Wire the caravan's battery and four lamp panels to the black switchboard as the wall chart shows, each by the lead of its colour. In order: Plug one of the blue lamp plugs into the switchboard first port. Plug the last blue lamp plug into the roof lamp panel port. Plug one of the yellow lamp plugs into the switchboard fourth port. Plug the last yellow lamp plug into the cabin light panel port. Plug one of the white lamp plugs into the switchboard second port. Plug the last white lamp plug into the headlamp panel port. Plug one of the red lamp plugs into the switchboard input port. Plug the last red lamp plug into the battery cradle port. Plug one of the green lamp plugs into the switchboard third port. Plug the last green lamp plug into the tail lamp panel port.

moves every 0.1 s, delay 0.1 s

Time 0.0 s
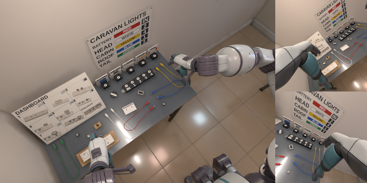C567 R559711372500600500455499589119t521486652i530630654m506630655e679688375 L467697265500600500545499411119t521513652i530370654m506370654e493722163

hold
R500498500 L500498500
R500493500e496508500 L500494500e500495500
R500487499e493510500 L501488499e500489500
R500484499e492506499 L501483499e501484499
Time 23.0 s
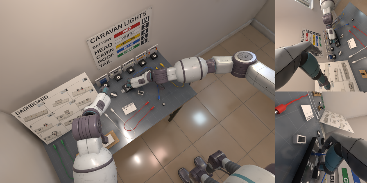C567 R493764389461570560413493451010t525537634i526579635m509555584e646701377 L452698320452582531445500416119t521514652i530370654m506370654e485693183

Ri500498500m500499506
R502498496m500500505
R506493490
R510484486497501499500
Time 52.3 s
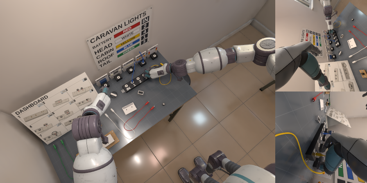C567 R524765410461561569413499451008t524537633i526579635m508554593e672687388 L452698320452582531445500416119t521514652i530370654m506370654e485693183

R509492486500501500500
R510485483497504503500
R509481485494509507500
R507480489491514511500
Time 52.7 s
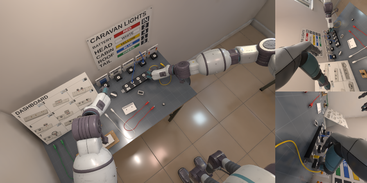C567 R527760404462562569411495455008t524537633i526579635m508554593e676688388 L452698320452582531445500416119t521514652i530370654m506370654e485693183

R505483493489518514500
R504484495488519515500e514545482
R505485497488519515500e511541481
R508486501488520515500e510540480
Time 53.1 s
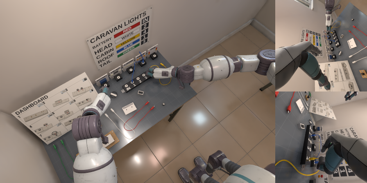C567 R529752401466566567406472481008t524537633i526579635m508554593e684704383 L452698320452582531445500416119t521514652i530370654m506370654e485693183

R512490504488520515500e510541478
R515494507489520516500e510539477
R516497509489520516500e508536476
R515501509489520515500e505535476
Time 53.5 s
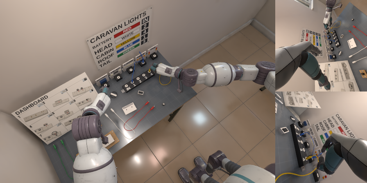C567 R535748403470572563414451515008t524537633i526579635m508554593e689720374 L452698320452582531445500416119t521514652i530370654m506370654e485693183

R515502509489520515500e502533476
R515504509488520515500e500531476
R515503510488521515500e497529476
R514504510489521515500e494527476
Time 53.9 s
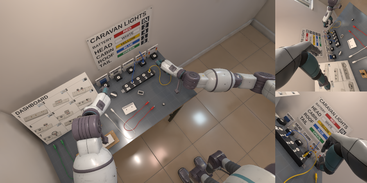C567 R542749406471576558435440547008t524537633i526579635m508554593e691733365 L452698320452582531445500416119t521514652i530370654m506370654e485693183

R514505510489520514500e493525476
R514505510488520514500e491523476
R514506510488520514500e490522477
R513507510488520515500e488521477
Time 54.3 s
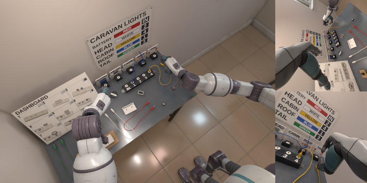C567 R548751410469580552466440573008t524537633i526579635m508554593e688743355 L452698320452582531445500416119t521514652i530370654m506370654e485693183

R513508510488521514500e486520477
R513508510488521514500e484518478
R512509509488520514500e483516478
R511511509488520514500e481515478
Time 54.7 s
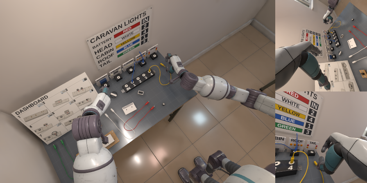C567 R554754414466582546502452588008t524537633i526579635m508554593e684751346 L452698320452582531445500416119t521514652i530370654m506370654e485693183

R509512509488520514500e479514478
R507515508488520514500e476513478
R504516506488520514500e475510480
R501517504487520514500e478503491
